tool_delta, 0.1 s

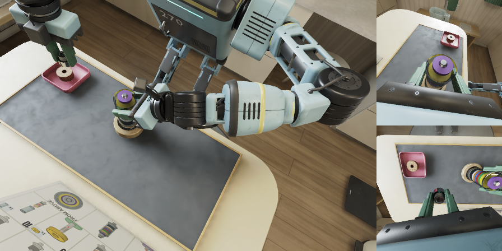R -230 424 383, -1 100 -1, 96 1 -29, 27. L -89 505 321, -74 57 35, 43 1 90, 57. Base. Camera 1476, 14 87 47, 99 -16 0

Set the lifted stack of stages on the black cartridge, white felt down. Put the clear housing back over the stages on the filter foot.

R500500500500500500489 L494500504500500500488
